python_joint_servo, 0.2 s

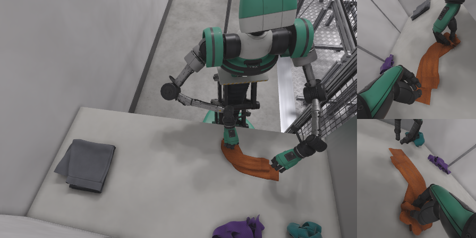R joints 34 51 -66 126 14 -72 67, 390 -111 858, 0 1 -100, 99 10 0, 3, tips 15 32 125, 21 49 125, 4 51 125, -12 47 122, -27 49 110. L joints 44 24 -35 81 65 -78 -42, 532 81 919, -1 0 -100, -31 95 1, 3, tips 15 -38 124, 21 -56 125, 4 -56 125, -13 -57 122, -28 -59 109. Torso joints 322. Base. Camera 818 -356 1950, -49 -4 -87, 5 100 -8
right.servo_j([0.590, 0.894, -1.149, 2.201, 0.253, -1.264, 1.168])
right.gripper.move(0.003)
right.move_thumb(0.015, 0.032, 0.125)
right.move_index(0.021, 0.049, 0.125)
right.move_middle(0.004, 0.051, 0.125)
right.move_ring(-0.012, 0.047, 0.122)
right.move_little(-0.027, 0.049, 0.110)
left.servo_j([0.771, 0.411, -0.617, 1.420, 1.140, -1.358, -0.738])
left.gripper.move(0.003)
left.move_thumb(0.015, -0.038, 0.124)
left.move_index(0.021, -0.056, 0.125)
left.move_middle(0.004, -0.056, 0.125)
left.move_ring(-0.013, -0.057, 0.122)
left.move_little(-0.028, -0.059, 0.109)
torso.move(0.322)
base.move(0.000, 0.000, 0.000)

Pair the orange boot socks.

right.servo_j([0.586, 0.895, -1.151, 2.204, 0.239, -1.261, 1.174])
right.gripper.move(0.000)
right.move_thumb(0.020, 0.074, 0.104)
right.move_index(0.018, 0.026, 0.113)
right.move_middle(0.005, 0.039, 0.119)
right.move_ring(-0.012, 0.048, 0.122)
left.servo_j([0.772, 0.410, -0.618, 1.418, 1.140, -1.358, -0.739])
left.move_index(0.021, -0.055, 0.125)
left.move_middle(0.004, -0.057, 0.125)
left.move_little(-0.028, -0.058, 0.109)
